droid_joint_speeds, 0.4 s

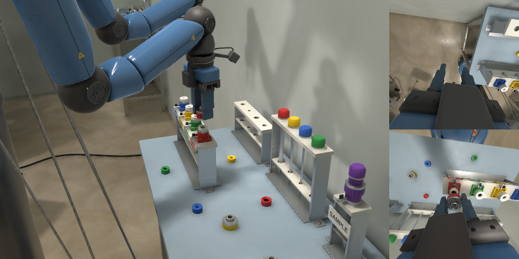R joints -30 6 104 0 -110 -166, 414 -22 211, 1 0 -100, -29 96 0, 36. L joints 25 19 88 0 -108 -29, 506 411 225, 0 0 -100, -7 -100 1, 40. Torso joints 834. Base. Camera 192 -887 584, 20 88 -43, 97 -24 -4

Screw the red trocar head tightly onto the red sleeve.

[0.00, -0.04, -0.09, 0.00, 0.13, 0.00, 0.99, 0.00, 0.00, 0.00, 0.00, 0.00, 0.00, 0.57, 0.000, 0.000, 0.000, 0.000]
